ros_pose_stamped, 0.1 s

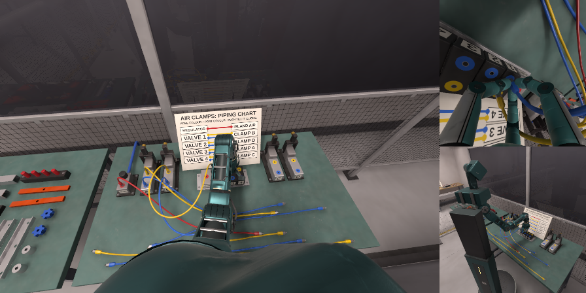R 440 -258 79, 16 40 -90, 32 85 43, 6, tips 0 -13 150, 11 6 152, -8 4 151. Base. Head -34 51. Camera 90 -43 810, 52 -35 -78, -56 -83 0
pose: {position: {x: 0.4399, y: -0.2583, z: 0.0786}, orientation: {x: 0.175, y: 0.960, z: 0.214, w: 0.042}}
gripper: {position: 0.0061}
thumb: {thumb_x: 0.0000, thumb_y: -0.0125, thumb_z: 0.1505}
index: {index_x: 0.0111, index_y: 0.0064, index_z: 0.1515}
middle: {middle_x: -0.0075, middle_y: 0.0044, middle_z: 0.1509}
base: {forward: 0.0000, left: 0.0000, turn_left: 0.000}
head: {pan: -0.593, tilt: 0.889}

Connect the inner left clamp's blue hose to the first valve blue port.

pose: {position: {x: 0.4406, y: -0.2555, z: 0.0687}, orientation: {x: 0.175, y: 0.960, z: 0.216, w: 0.039}}
gripper: {position: 0.0347}
thumb: {thumb_x: 0.0000, thumb_y: 0.0166, thumb_z: 0.1301}
index: {index_x: -0.0261, index_y: -0.0152, index_z: 0.1169}
middle: {middle_x: 0.0271, middle_y: -0.0154, middle_z: 0.1164}
base: {forward: 0.0001, left: 0.0000, turn_left: 0.000}
